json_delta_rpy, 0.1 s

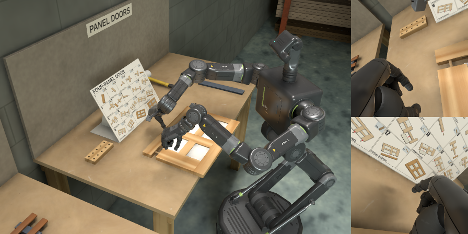R 586 -237 64, -22 -16 -96, 38 -92 6, 72, tips 15 -12 123, 15 105 124, 6 44 75, -10 40 66, -21 39 60. L 609 49 130, 0 0 -100, -91 42 0, 14, tips 15 -26 124, 15 -68 125, 6 -43 74, -10 -40 66, -22 -39 60. Base. Camera 985 1159 1100, -28 -78 -57, -94 33 1

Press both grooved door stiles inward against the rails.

{"right": {"position": {"x": 0.7, "y": 0.1, "z": -0.5}}, "left": {"position": {"x": 0.8, "y": 0.1, "z": -0.5}}}
